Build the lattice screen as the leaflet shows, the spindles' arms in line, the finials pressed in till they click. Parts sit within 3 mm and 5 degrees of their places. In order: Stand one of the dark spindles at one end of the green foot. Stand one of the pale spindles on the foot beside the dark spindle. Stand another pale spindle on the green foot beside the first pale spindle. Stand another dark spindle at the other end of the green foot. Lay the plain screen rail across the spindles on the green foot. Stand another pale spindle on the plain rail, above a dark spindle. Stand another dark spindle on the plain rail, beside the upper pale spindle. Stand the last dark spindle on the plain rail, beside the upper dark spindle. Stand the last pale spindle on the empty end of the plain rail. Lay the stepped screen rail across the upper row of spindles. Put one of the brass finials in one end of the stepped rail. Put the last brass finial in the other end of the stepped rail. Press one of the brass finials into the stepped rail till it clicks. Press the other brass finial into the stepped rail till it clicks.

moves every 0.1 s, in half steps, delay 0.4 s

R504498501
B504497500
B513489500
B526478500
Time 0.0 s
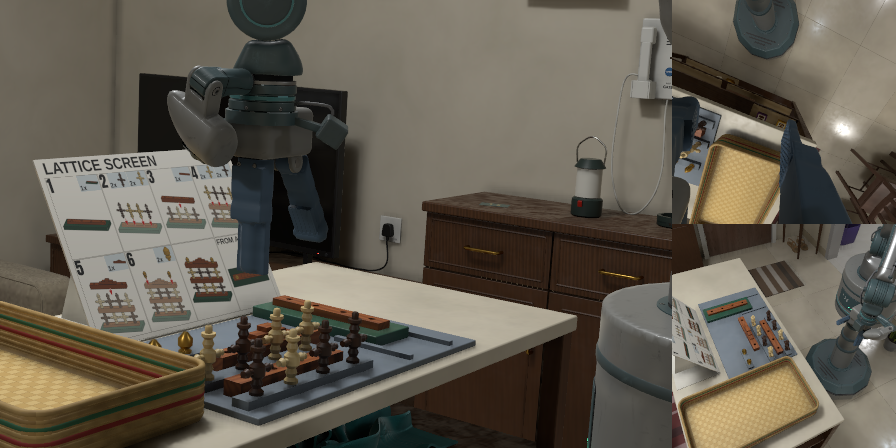C511 R486566516501600500448500414090e559440520

B535470500
B540466500
B539467500
B533472500
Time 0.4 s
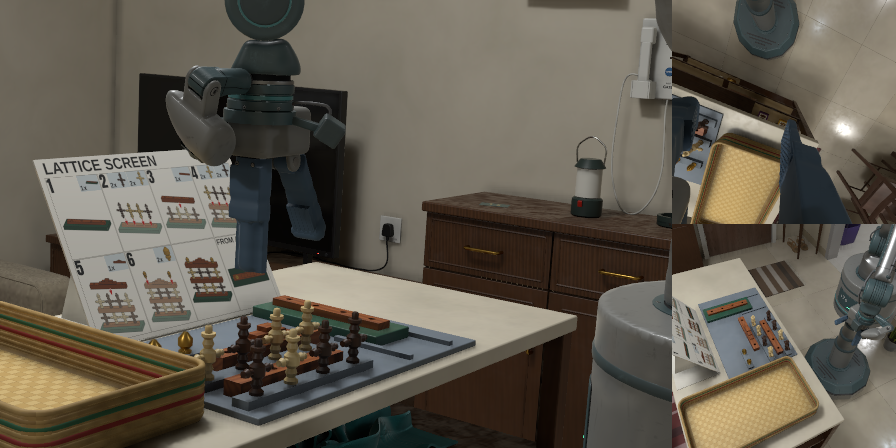C511 R485566519501600501448501414090e558440523

R504496493 B523481500
B510491500
hold
hold
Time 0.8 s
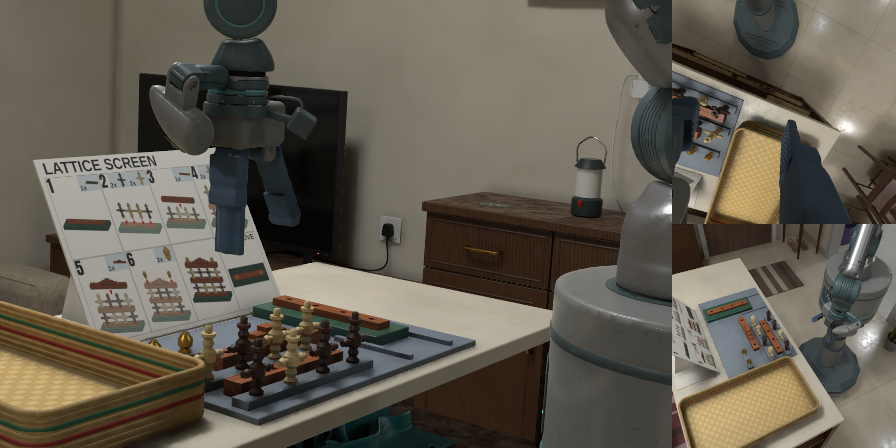C511 R478566541501600500448500414090e552440543

hold
hold
hold
hold
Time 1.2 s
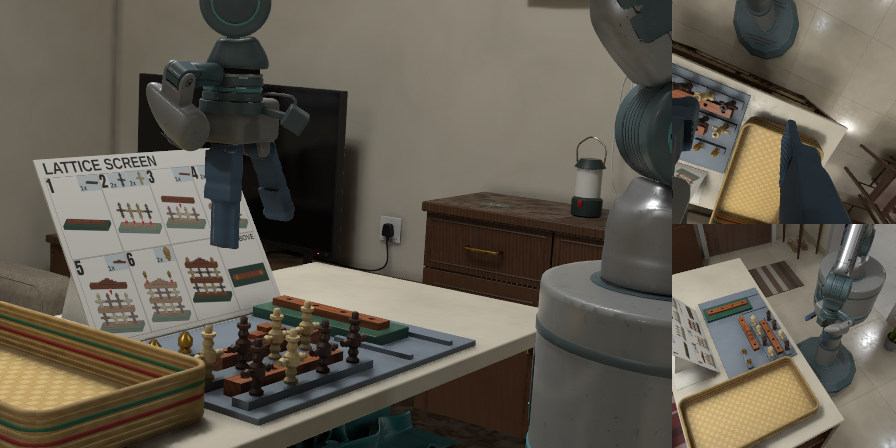C511 R477566545501600500448500414090e550440550

hold
hold
hold
hold
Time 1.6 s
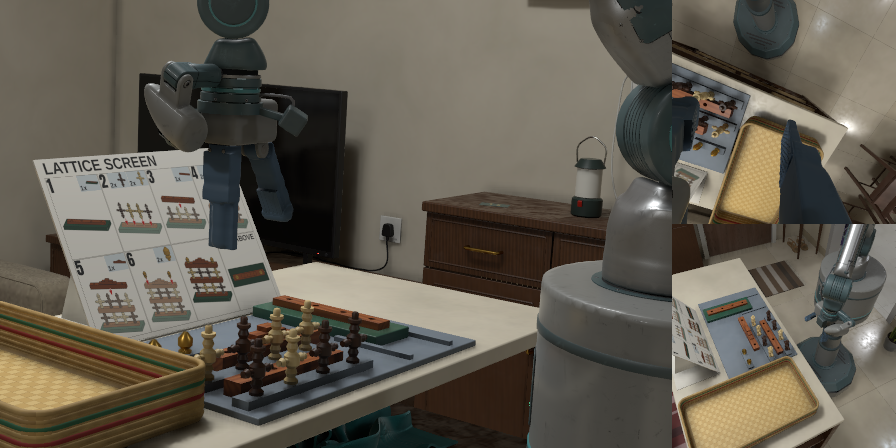C511 R476566546501600500448501414090e549440550

hold
Re492498499
R504498501e487492500
Re484488499
R502500501e481488500
Re479486499
Re477482499
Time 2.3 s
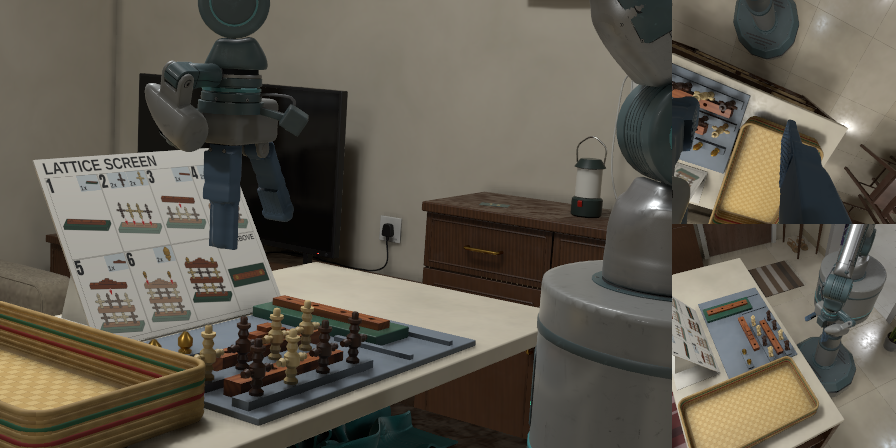C511 R476566546501600500448501414090e549440550

Re475480498
Re473478499
Re471478499
Re471478499
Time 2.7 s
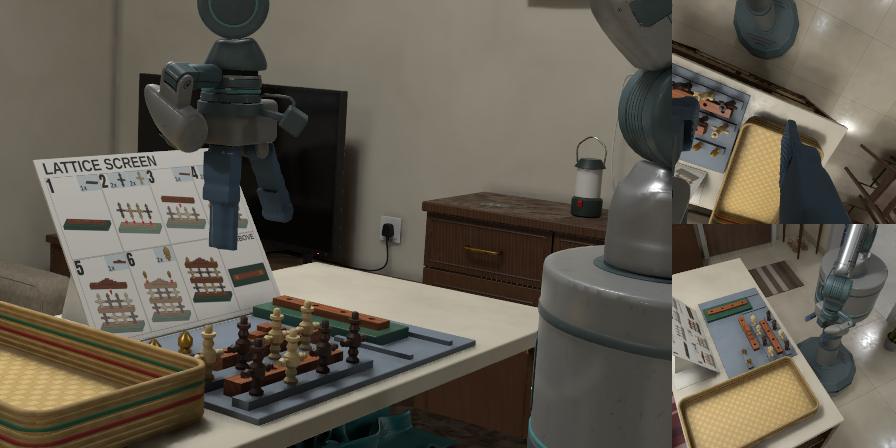C511 R476566546501600500448501414090e546437550

Re471480499
Re471480499
Re471480499
Re471482499
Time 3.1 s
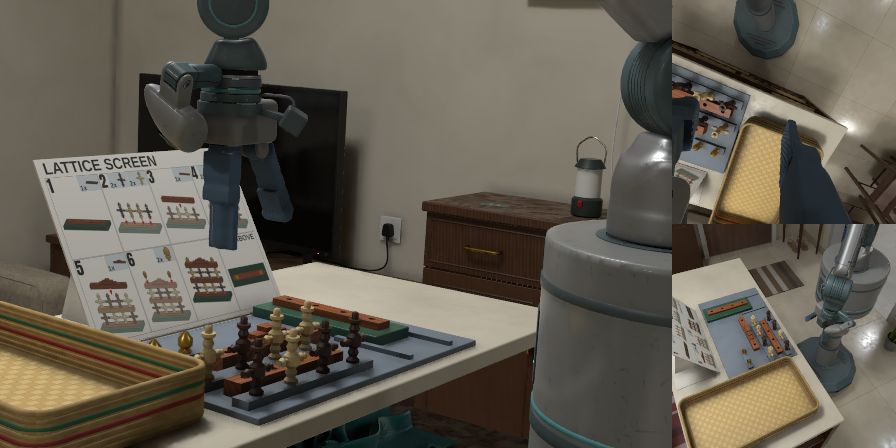C511 R476566546501600500448501414090e541432549

Re473482499
Re473484499
R502496501e475486498
Re479490499
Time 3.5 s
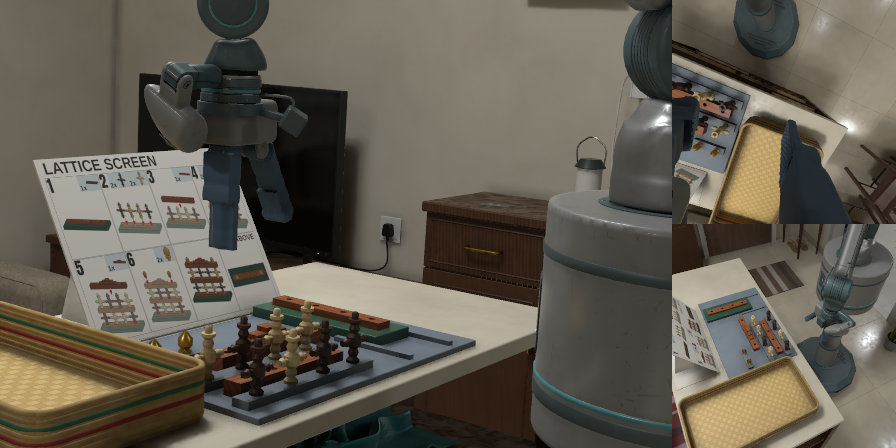C511 R476566546501600500448501414090e535427549

Re484492499
Re485492499
hold
R504494501e492496499
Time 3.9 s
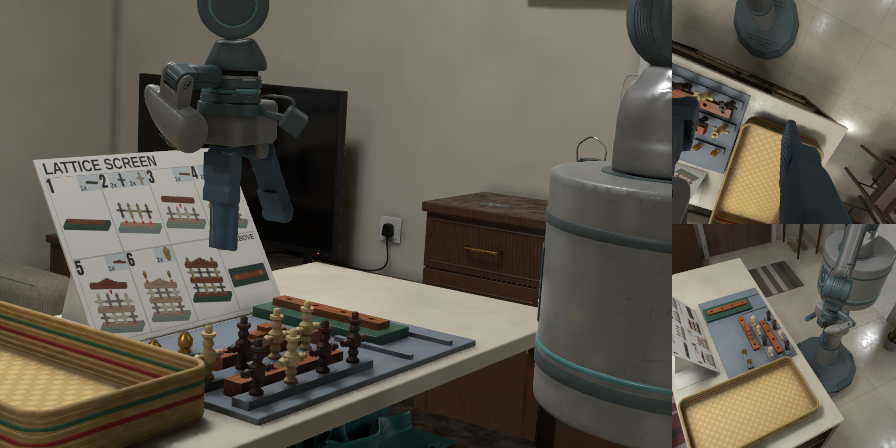C511 R476566546501600500448501414090e530423549

hold
hold
hold
hold
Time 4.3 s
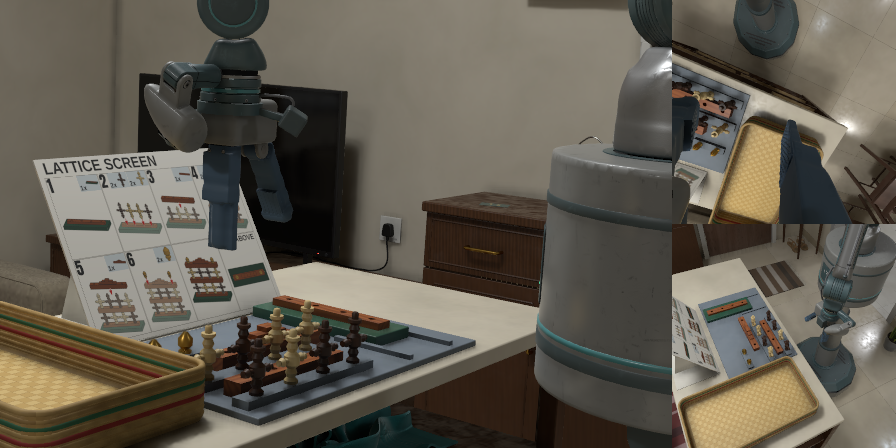C511 R476566546501600500448500414090e527421548

R504506520502494507460
R505518542503488516460
R507528566505482523460
R505532578506480525460
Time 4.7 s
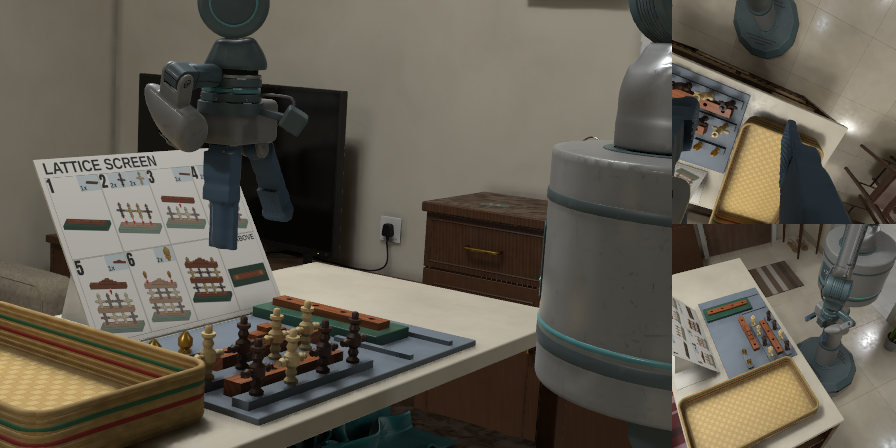C511 R476566546501600500448501414090e527421548

R506524559504484520461
R506512534502492513500
R504506520504494508500
R502504520502494507500
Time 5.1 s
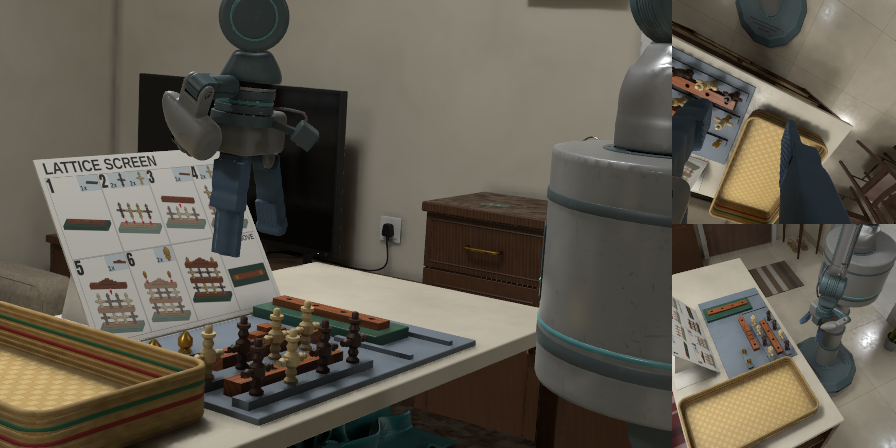C511 R477570554491600502455498411069e527421553

R502506518500496506500
R506506515500496506500
R504506518502496507500
R505506523504496508500
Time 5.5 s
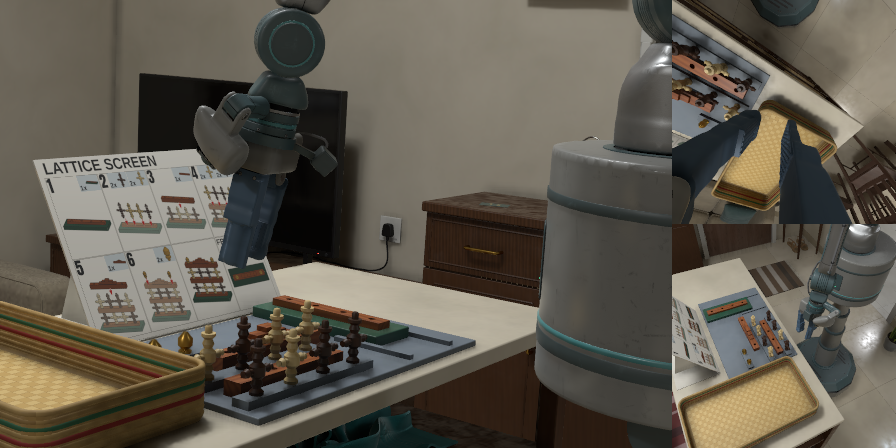C511 R477574563480598503464495407030e525422558

R505506523504494508500
R505516542506488515500
R505528567507482523500
R507536585505478529500
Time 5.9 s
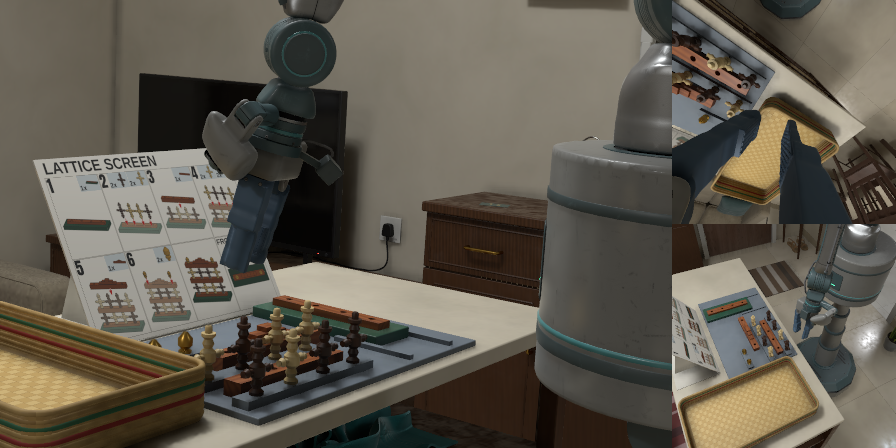C511 R477576566476597502467494406030e525423561

R508536589506476532500
R509536587506476532500
R510538584506476532500
R510536584507478530500
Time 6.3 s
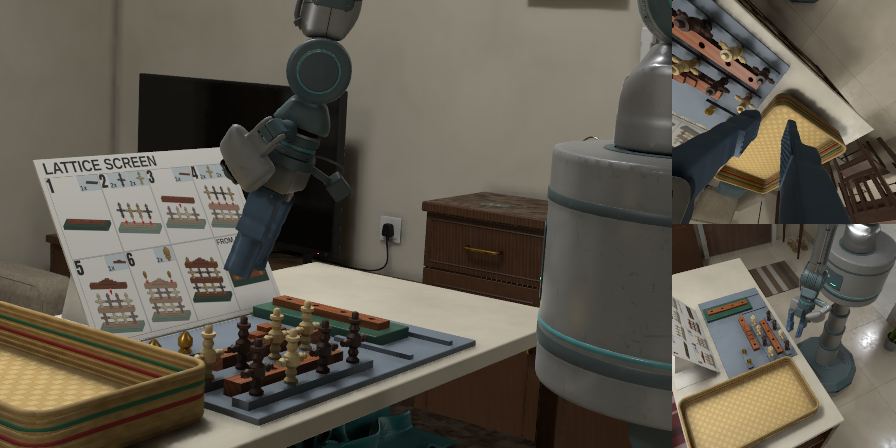C511 R478580575465594503476494403030e523427569

R509534581507478530500
R507526566506482525500
R507520547504488518500
R504510525503494509500
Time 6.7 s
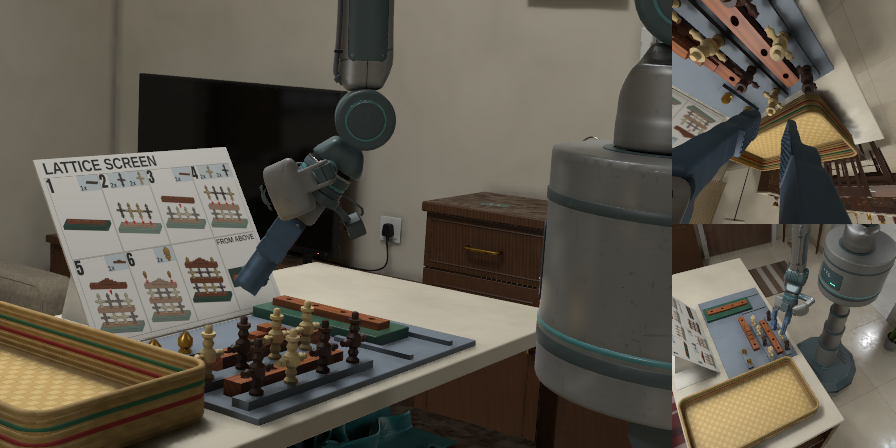C511 R479589594445583498496495400030e521440592

hold
hold
R501498498500500500500
hold
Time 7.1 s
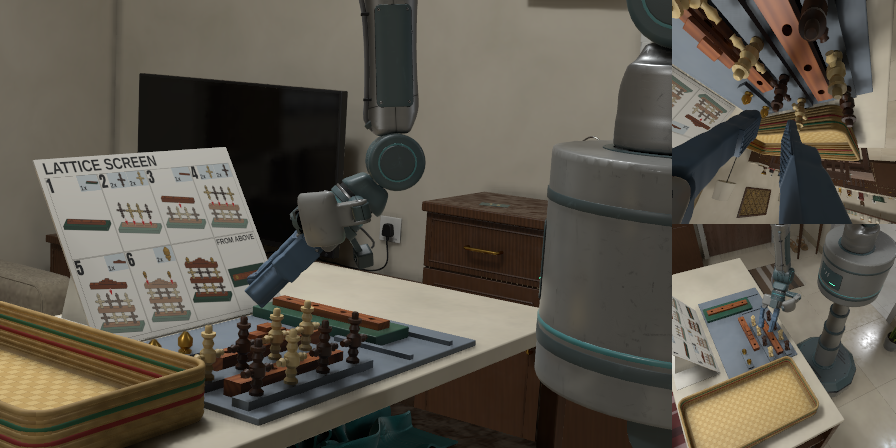C511 R481595608431572492510499401030e526453612

R499502497
R494516494
R485532493
R477542492
